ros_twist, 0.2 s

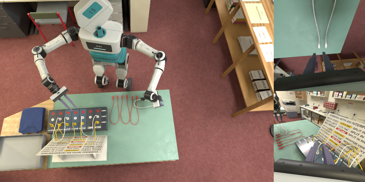R 654 -96 199, 50 71 -48, 82 -58 0, 26. L 469 570 84, -14 47 -87, -96 -30 0, 29. Base. Camera 962 401 1507, -37 -3 -93, -15 99 2

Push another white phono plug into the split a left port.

right_twist: {linear: {x: 0.000, y: 0.000, z: 0.000}, angular: {x: 0.00, y: 0.00, z: 0.00}}
right_gripper: {position: 0.026}
left_twist: {linear: {x: -0.003, y: -0.004, z: -0.076}, angular: {x: 0.00, y: 0.00, z: 0.00}}
left_gripper: {position: 0.029}
cmd_vel: {linear: {x: 0.000, y: 0.000}, angular: {z: 0.00}}
